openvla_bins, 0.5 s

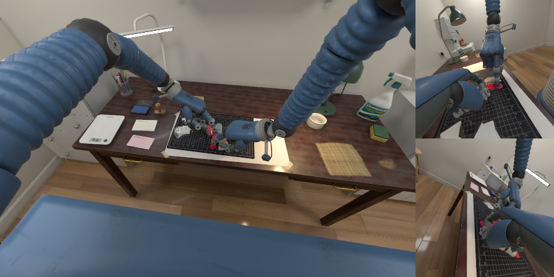R 127 56 852, -2 54 84, -83 -48 29, 0, tips 56 124 151, 50 176 193, 9 64 103, -19 60 95. L -58 -46 924, 8 83 55, -100 5 8, 0, tips 56 -124 151, 51 -175 193, 9 -65 103, -18 -60 95. Camera 704, 0 -65 -76

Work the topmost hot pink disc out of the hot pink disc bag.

128 133 130 128 128 128 0 128 128 128 128 128 128 128 128 128 128 128 128 134 119 138 128 128 128 0 128 128 128 128 128 128 128 128 128 128 128 128
